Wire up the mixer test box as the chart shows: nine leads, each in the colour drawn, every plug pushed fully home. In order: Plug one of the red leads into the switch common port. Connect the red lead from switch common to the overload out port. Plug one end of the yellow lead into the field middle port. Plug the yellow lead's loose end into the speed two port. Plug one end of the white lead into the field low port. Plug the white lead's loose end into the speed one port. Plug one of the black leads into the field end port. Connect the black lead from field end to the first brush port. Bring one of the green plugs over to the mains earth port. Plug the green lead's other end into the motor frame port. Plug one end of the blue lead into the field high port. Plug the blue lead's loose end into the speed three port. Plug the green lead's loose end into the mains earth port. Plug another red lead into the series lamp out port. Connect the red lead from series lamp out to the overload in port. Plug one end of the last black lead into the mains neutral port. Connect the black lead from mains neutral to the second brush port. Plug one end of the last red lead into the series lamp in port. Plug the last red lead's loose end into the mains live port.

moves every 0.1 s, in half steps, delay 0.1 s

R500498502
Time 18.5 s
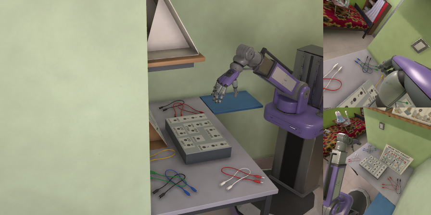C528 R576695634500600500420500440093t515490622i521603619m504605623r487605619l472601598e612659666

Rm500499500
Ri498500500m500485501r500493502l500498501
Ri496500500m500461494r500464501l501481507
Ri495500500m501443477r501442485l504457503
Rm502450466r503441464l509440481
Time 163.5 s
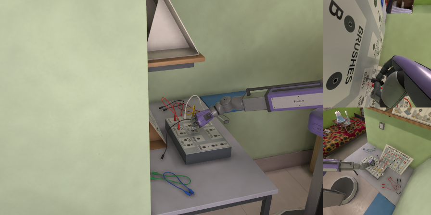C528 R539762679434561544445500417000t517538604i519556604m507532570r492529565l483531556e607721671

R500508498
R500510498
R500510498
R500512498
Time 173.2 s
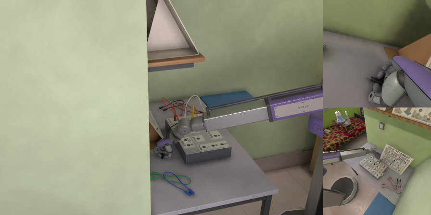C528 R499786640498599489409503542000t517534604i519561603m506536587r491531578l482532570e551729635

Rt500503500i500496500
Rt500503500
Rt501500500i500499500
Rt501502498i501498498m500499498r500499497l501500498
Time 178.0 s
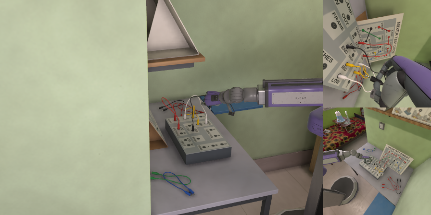C528 R564740687504560580400499505000t518537604i520556603m507533570r492529565l483531557e614700642

R512606501
R510590499
R506570497t503519485i503486491
R504546498
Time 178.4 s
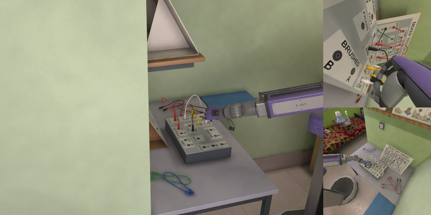C528 R566756687504560580400499505000t517537604i519556603m507533570r492529565l483531557e615715642

R502520498
hold
hold
hold
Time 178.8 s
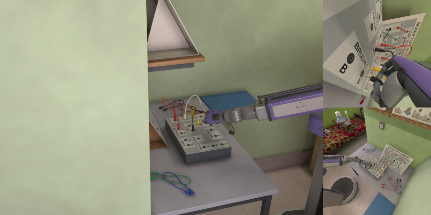C528 R566759687504560580400500505000t518538604i519556603m507533570r492529565l483531557e615717642

hold
R500504500
R498510502
R498512502
R500508500
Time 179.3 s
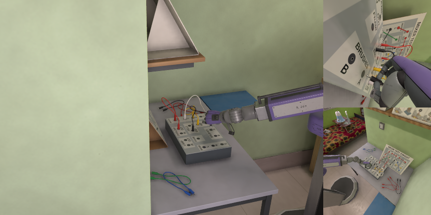C528 R565761687504560580400500505000t518538604i519556603m507533570r492529565l483531557e614719643

R500508498
R500508498
R500504496
R503500492
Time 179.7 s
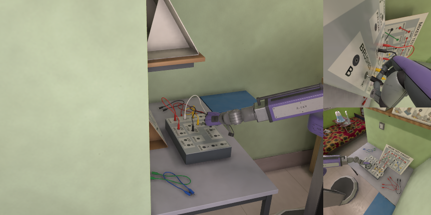C528 R565762687504560580400500505000t518538604i519557603m507533570r492529565l483531557e614720642

R503498490
R503498490
R501500488
R502502486
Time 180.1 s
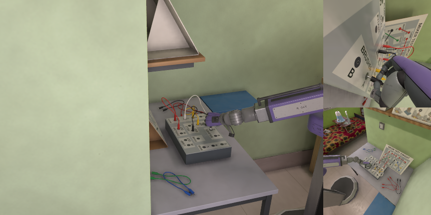C528 R566762685504560580400500505000t517538604i519557603m507533570r492529565l483531557e615719641

R502504486
R502504486
hold
hold
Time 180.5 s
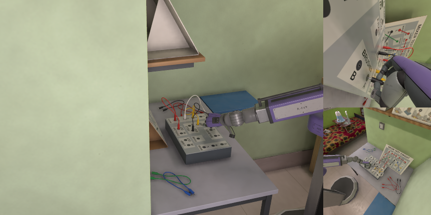C528 R566762683504560580400499505000t517538604i519557603m507533570r492529565l483531557e615720639

hold
R500502498
hold
hold
